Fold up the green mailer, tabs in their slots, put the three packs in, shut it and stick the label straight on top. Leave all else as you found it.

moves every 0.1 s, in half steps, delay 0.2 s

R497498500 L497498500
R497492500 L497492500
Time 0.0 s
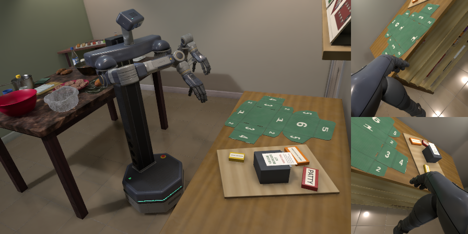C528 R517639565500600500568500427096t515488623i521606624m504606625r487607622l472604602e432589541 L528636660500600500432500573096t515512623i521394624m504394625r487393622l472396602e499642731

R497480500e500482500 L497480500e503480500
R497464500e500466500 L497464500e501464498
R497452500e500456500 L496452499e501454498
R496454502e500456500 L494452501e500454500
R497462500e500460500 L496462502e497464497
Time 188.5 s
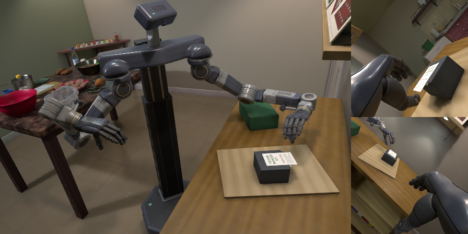C528 R429619440536593495592464484095t515492624i521601626m503601626r487602622l472600604e372639490 L604656464466564431557573539041t515481624i521425626m504425625r487424622l473422609e582643556

L488512470486500499500i500506500m500504500r500505500l500505500
L490504468487500500500t500497500i500506500m500504500r500505500l500505500
L491500467489500501500t500497500i500506500m500504500r500505500l500505500
L491500470492498501500t500496500i500506500m500504500r500505500l500505500
L494500482i500506500m500504500r500505500l500505500
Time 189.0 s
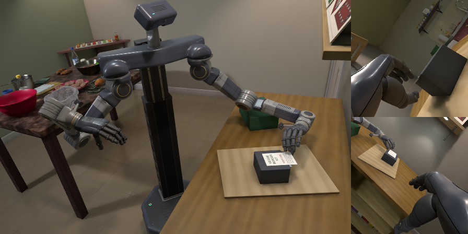C528 R429619440536593495592464484095t515492624i521601626m503601626r487602622l472600604e371639490 L601661455465551421557578525029t515476624i521434626m504431625r488432622l472429609e580644547

L498500496498500499500t500496500i500506500m500504500r500505500l500505500
Lt500496500i500506500m500504500r500505500l500505500
Lt499496500i500506499m500504500r500505500l500505500
L499498502t499496500i500502499m500504500r500505500l500505500
Lt500496500m500504500r500505500l500505500
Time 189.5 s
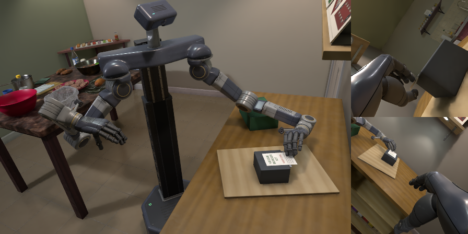C528 R429619440536593495592464484095t515492624i521601626m503601626r487602622l472600604e372639490 L600661451466548419557579523016t516470624i521442626m504437625r488440622l472437609e580644545

Lt500495500m500504500r500505500l500506500
Lt500495500m500505500r500506500l500506500
Lt500495500i499500500m500505500l500505500
Lt500495500m500505500
Lt500500499m500505500
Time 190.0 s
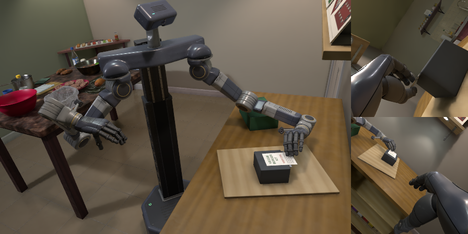C528 R429619440536593495592464484095t515492624i521601626m503601626r487602622l472600604e372639490 L600661451466548419557579523005t515464625i521442625m504444625r487449622l472446609e580644545

Lt500497499i500503499m500500499
Lt501493497i500505498m500500499
Lt501494499m500498500
L500490503i500504499
L497480503t500497499i500505499
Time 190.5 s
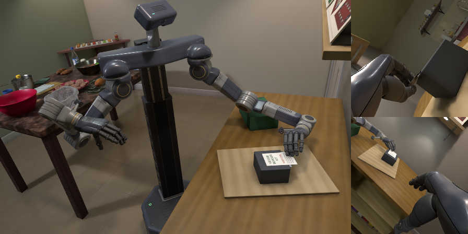C528 R429619440536593495592464484095t515492624i521601626m503601626r487602622l472600604e371639490 L600661451466548419557579523000t515460623i520443625m504447624r488449622l472447609e580644545

L496472502t500497499m500501500
L493468502t500497499i500505498l500501500
L490462502498502496500t500495499m500502499e506496515
L487458503498504490500t500493498m500502499
L486450504499504486500
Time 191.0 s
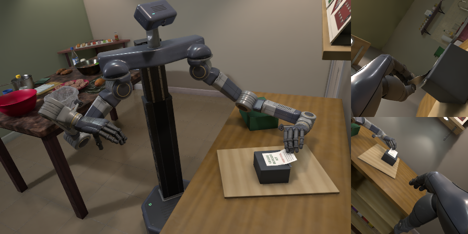C528 R429619440536593495592464484095t515492624i521601626m503601626r487602622l472600604e371639490 L599654451466549419558578523000t516459624i521445625m504447625r488449622l473448609e580645548

L486444507498504483500t500495498i500504499m501503499
L488440508492506481500r500501500
L491438511488508477500
L491434514485508475500e516478508
L491436514485506477500e516478508
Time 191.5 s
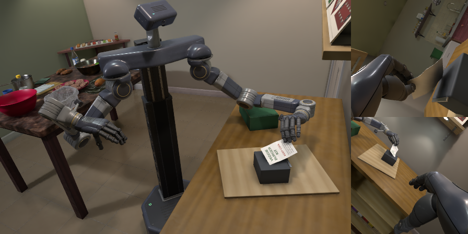C528 R429619440536593495592464484095t515492624i521601626m503601626r487602622l472600604e371639490 L596641452470550419570570517000t515458623i521446625m505447625r487450622l473448609e582642551

L494460508492504488500
L497486503497502495500
R499500502
L499500502
hold
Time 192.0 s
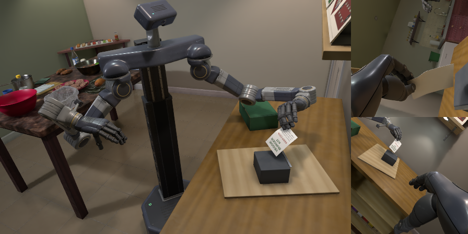C528 R429619440536593495592464484095t515492624i521601626m503601626r487602622l472600604e372639490 L595630454474547416579560509000t515458623i521446625m505447625r488450622l473448609e585639553

B500500505
B499500513
Lm500503498 B498500522
B498501531
B497501539
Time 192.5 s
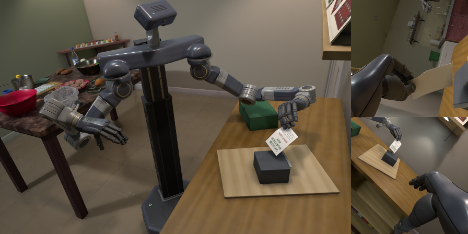C528 R433619439536593496592464488095t515492624i521601626m503601626r487602622l472600604e374639487 L598631458477547415579560512000t515458623i521446625m505447625r488450622l473448609e585639557

B496501547
B496501554
B496501561
B495501567
B494501572
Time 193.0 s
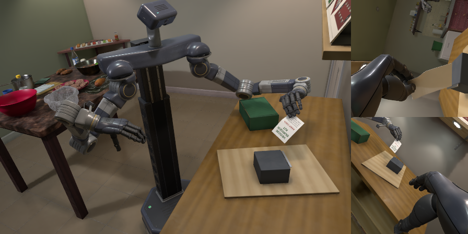C528 R452619437536593502593464503095t515492624i521601626m503601626r487602622l472600604e389639473 L613630483490547412576560524000t515458623i521446625m505447624r488450622l473448609e583639581

B494501576
B494501579
B494501580
B494501581
B494501581
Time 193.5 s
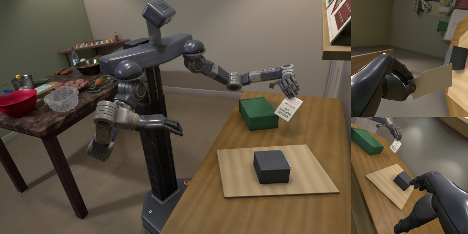C528 R490619442534593513588464532095t515492624i521601626m503601626r487602622l472600604e416639457 L628631535518547414565560547000t515458623i521446625m505447624r488450622l473448609e570639616

B495501580
B495501578
B495501575
B494501570
B495501565
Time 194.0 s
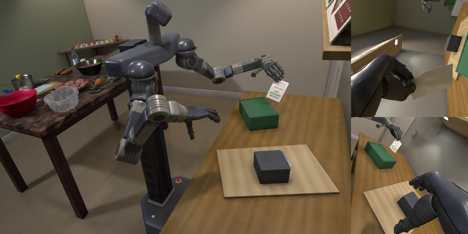C528 R520619455529593522576464554095t515492624i521601626m503601626r487602622l472600604e447639450 L628631582541547422550561562000t515458623i521446625m505447624r488450622l473448609e548639647

B496501559
B496501553
B496501545
B497501537
B498500528
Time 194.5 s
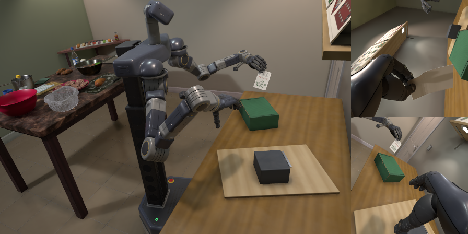C528 R542619472523593528562464570095t515492624i521601626m503601626r487602622l472600604e470639450 L618631621557547433534561572000t515458623i521446625m505447624r488450622l473448609e527639665

B499500519
B500500510
hold
Lt500495499m500504498
hold
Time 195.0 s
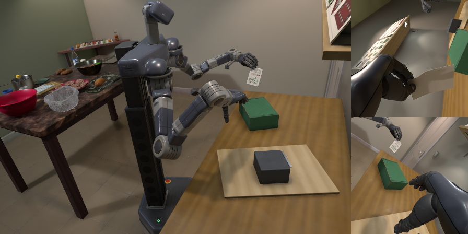C528 R548619479521593529556464575095t515492624i521601626m503601626r487602622l472600604e477639451 L612631633562547438528560574000t515458623i521446625m505447624r488450622l473448609e520639669

hold
hold
hold
hold
R532508521492488504500 L487502456501494493500
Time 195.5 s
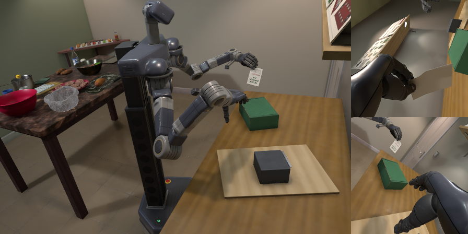C528 R548619479521593529556464574095t515492624i521601626m503601626r487602622l472600604e477639451 L612631633562547438528560574000t515458624i521446625m504448624r488450622l473448609e520639669

R565516543485476509500 L477502411501488486500
R579522555482472509500 L474502393502486481500e454564462
R579522555482472506500 L475502394502486481500t501493498i500505499m500505498r500501500l500501500e458556460
R578520553482472506500 L474502396501486480500t501492497e462552451
R578520553482474509500 L473502398501486480500t501490496i499506497e466550447
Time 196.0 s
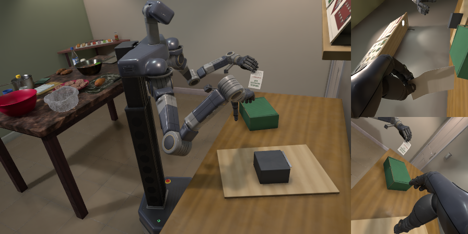C528 R562623488511597522544475586095t515492624i521601626m503601626r487602622l472600604e494631450 L609631615572542444528556578000t515458624i521446625m504448624r488450622l473448609e511652662

R577520555482474509500 L472502395501488480500i499506497e469544446
R577520555482472506500 L472502395501488483500t500489496i499507497m500505497l500501500e472540443
R578520553482472506500 L474502396501486483500i500507498e473534442
R576520552482474506500 L474504396501486480500e474532443
R575520554482474506500 L474504396501488480500
